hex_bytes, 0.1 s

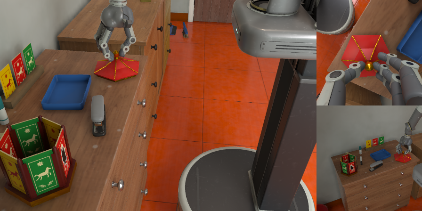R -151 530 1062, -10 99 -5, -89 -11 -44, 19, tips 0 -23 176, 30 30 178, 0 19 181, -30 31 178. Base. Camera 610, 0 59 81, 100 -1 0

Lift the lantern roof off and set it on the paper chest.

8007FF80D800800800E1680080080080080080080082080780080D7FF800800800
